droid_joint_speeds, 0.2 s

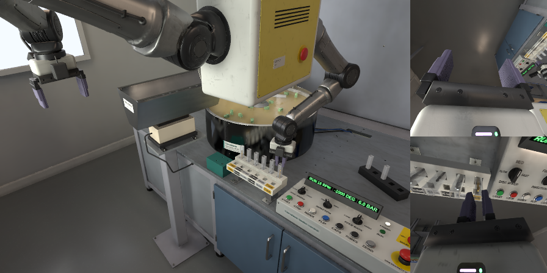R joints -24 53 -61 122 0 -66 -34, 38 -243 194, 0 0 -100, -96 -29 0, 15. L joints 10 117 -19 132 106 -67 32, 313 438 634, 0 0 -100, 0 -100 0, 94. Torso joints 605. Base. Camera -438 622 858, 65 -59 -48, -69 -72 -6

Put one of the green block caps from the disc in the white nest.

[0.01, 0.33, 0.14, 0.31, 0.17, -0.11, 0.08, 0.72, 0.00, 0.00, 0.00, 0.00, 0.00, 0.00, 0.00, 0.00, 0.000, 0.000, 0.000, 0.00]
